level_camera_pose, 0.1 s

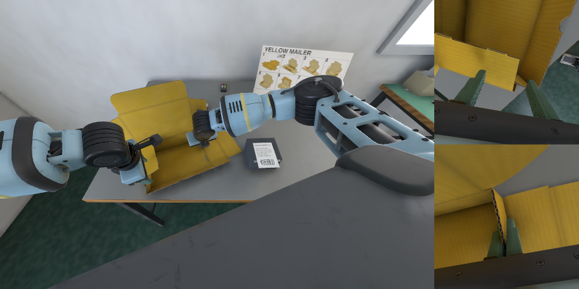R -75 519 408, -15 92 36, 92 0 39, 2. L -237 430 223, -7 97 23, 41 24 -88, 66. Base. Head -21 52. Camera 540, 0 79 61, 100 0 0
R481630352485592536592500539002 L441607306493597523541524412066 B500500500 E500500

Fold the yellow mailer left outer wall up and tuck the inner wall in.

R481633352485593534592500540000 L441607302495596526549525416089
